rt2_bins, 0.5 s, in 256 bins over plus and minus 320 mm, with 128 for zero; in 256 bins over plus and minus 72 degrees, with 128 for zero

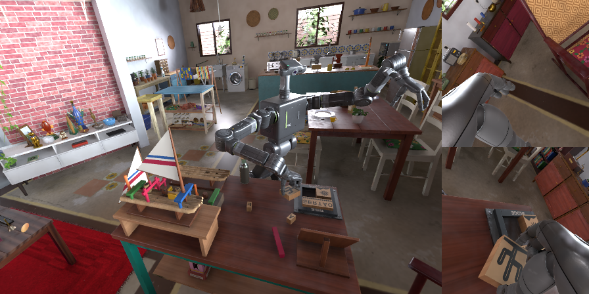R 371 -385 1024, 6 1 -100, 11 99 2, 47, tips 15 4 125, 15 88 126, 6 45 63, -10 43 56, -22 41 51. L 568 206 1343, 0 0 -100, -100 0 0, 96, tips 15 12 123, 21 -106 124, 4 -106 125, -13 -107 122, -28 -104 102. Base. Camera 891 -1081 1710, -76 47 -45, 56 82 -10

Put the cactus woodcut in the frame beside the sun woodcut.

0 134 169 124 127 126 192 170 128 128 128 128 128 128 128 128 128 128 128 128 128 128 128 128 128 128 128 128 128 0 128 128 128 128 128 128 128 128 128 128 128 128 128 128 128 128 128 128
